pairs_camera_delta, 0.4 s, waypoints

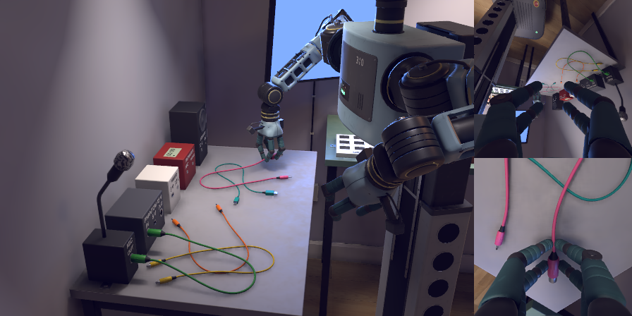R 113 -7 1662, 2 91 40, -56 -33 77, 0, tips 18 -7 132, 19 10 132, -19 14 130, -19 -14 130. L 192 80 848, -20 43 88, -95 15 -29, 31, tips 19 24 131, 19 -23 131, -19 -23 131, -19 24 131. Base. Camera 717, -2 -91 -41

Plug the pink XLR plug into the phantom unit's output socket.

R: position x=-50 y=-93 z=-79 rotation rx=-0.1 ry=-12.1 rz=-5.2 grip=-1 thumb thumb_x=+0 thumb_y=+28 thumb_z=-18 index index_x=+0 index_y=-39 index_z=-29 middle middle_x=+0 middle_y=-35 middle_z=-23 ring ring_x=+0 ring_y=+35 ring_z=-23 | L: position x=+0 y=+0 z=+0 grip=-1 thumb thumb_x=+0 thumb_y=+0 thumb_z=+0 index index_x=+0 index_y=-1 index_z=+0 middle middle_x=+0 middle_y=-1 middle_z=+0 ring ring_x=+0 ring_y=+1 ring_z=+0
